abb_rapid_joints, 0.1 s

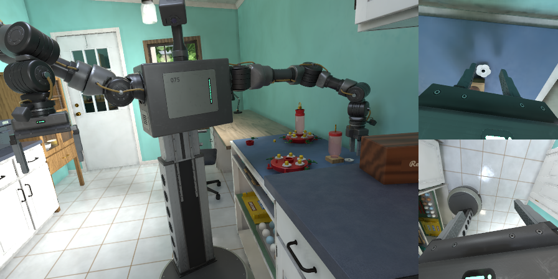R joints -3 119 8 135 -71 23 142, 316 -471 309, 0 0 -100, 0 -100 0, 110. L joints 84 85 -112 69 -64 9 -43, 314 743 62, 0 0 -100, 88 -48 0, 52. Torso joints 774. Base. Camera 1012 -362 481, -88 41 -25, 45 89 -10
T_ROB_R: MoveAbsJ [-3.0,119.2,7.8,134.9,-71.2,23.1,141.6], vmax, fine, tool0;
T_ROB_R: g_MoveTo 110.0;
T_ROB_L: MoveAbsJ [84.1,85.4,-111.6,68.8,-64.2,9.4,-43.4], vmax, fine, tool0;
T_ROB_L: g_MoveTo 52.0;
Set_torso [774.1];
Set_base [0.0,0.0,0.0];

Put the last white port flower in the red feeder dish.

T_ROB_R: MoveAbsJ [-3.3,119.2,7.9,134.9,-71.1,22.9,141.7], vmax, fine, tool0;
T_ROB_L: MoveAbsJ [86.6,83.5,-117.0,65.7,-64.3,14.0,-44.3], vmax, fine, tool0;
Set_torso [775.2];
